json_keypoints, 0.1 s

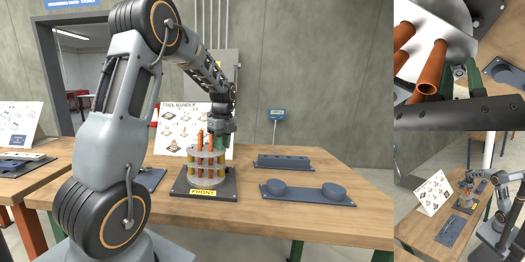R 497 -27 158, 0 0 -100, 88 -48 0, 23. Base. Camera -77 -261 392, 83 49 -28, 50 -86 -1
{"arm": {"points": [496.3, -26.9, 277.8, 477.6, -16.8, 157.7, 515.7, -37.5, 157.9]}, "base": [0.0, 0.0, 0.000]}

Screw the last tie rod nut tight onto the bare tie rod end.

{"arm": {"points": [496.1, -27.2, 277.8, 474.9, -27.5, 157.7, 518.2, -27.0, 157.9]}}
